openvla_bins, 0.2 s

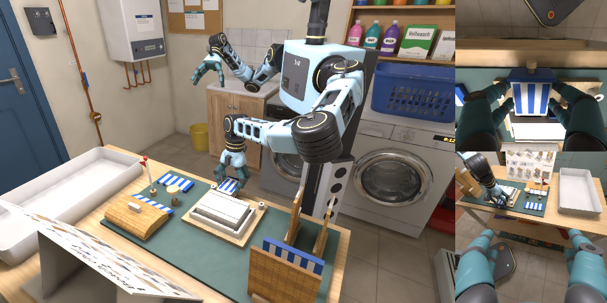R -88 -315 1094, -19 94 -28, -96 -13 23, 112, tips 19 -66 131, 19 66 131, -19 66 131, -19 -66 131. L 12 116 865, -8 92 38, 87 25 -43, 52, tips 18 34 131, 19 -34 131, -19 -34 131, -19 34 131. Base. Camera 600, 0 -87 -50

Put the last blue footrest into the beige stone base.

128 128 128 128 128 128 255 128 128 128 128 128 128 128 128 128 128 128 128 128 128 128 128 128 128 83 128 129 129 128 128 128 128 128 127 128 128 128 128 128 128
